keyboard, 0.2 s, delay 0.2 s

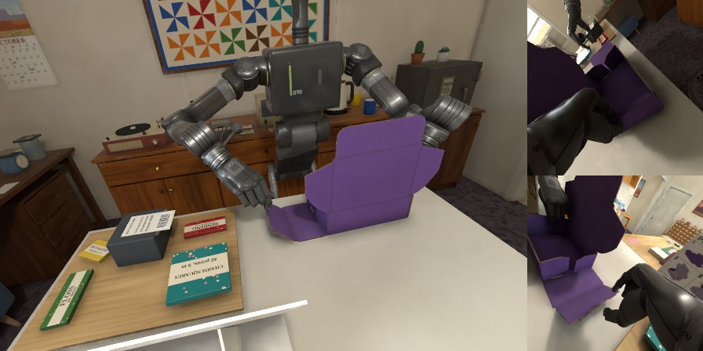R -42 366 505, 29 96 2, 67 -19 -72, 22, tips 15 19 125, 16 68 125, 7 44 74, -10 40 66, -21 39 60. L 326 400 568, 2 100 -7, 98 0 22, 0, tips 16 -37 124, 16 -56 126, 7 -45 62, -10 -43 56, -22 -41 51. Base. Camera 458, -5 49 87, 99 10 0

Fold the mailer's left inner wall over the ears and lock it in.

R> a4 f10 s1 i2 e3 l2 x11 thumb 0 3 0 index 0 -3 0
